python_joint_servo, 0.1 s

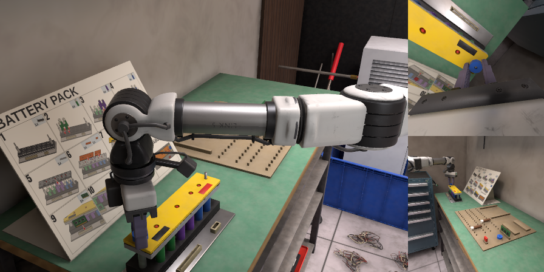R joints -67 96 94 46 83 91 160, 742 473 99, 1 0 -100, -64 77 0, 27. Torso joints 614. Base. Camera 445 924 557, 33 -83 -45, -93 -37 0
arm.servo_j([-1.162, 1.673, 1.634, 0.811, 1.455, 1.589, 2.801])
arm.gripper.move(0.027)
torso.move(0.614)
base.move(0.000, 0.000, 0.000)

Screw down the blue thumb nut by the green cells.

arm.servo_j([-1.162, 1.673, 1.632, 0.811, 1.456, 1.590, 2.860])
arm.gripper.move(0.017)
